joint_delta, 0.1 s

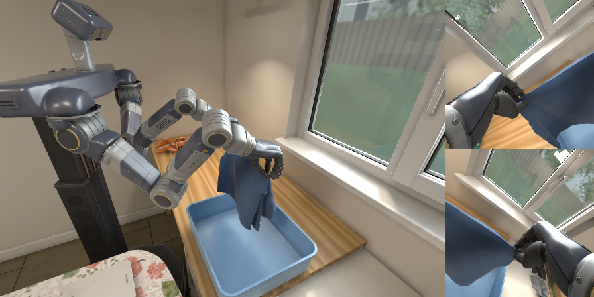R joints 13 56 12 87 23 -98 -30, 612 -295 1201, 26 9 -96, 91 31 27, 1, tips 11 33 124, 21 48 125, 1 50 127, -13 47 122, -28 49 110. L joints -73 66 40 78 -79 -82 31, 536 -81 1201, 26 9 -96, -91 -31 -28, 1, tips 18 -37 124, 23 -54 126, 4 -51 126, -13 -47 121, -27 -49 109. Torso joints 693. Base. Camera 438 -789 1542, 7 88 -46, 100 -8 0

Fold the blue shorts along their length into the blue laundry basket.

R500500500500500499501499t507531487i498483491m503488494r500499500l500501500 L500500500501500500499499t500471487i497516493m501510494r500499500l500500500 B500500500
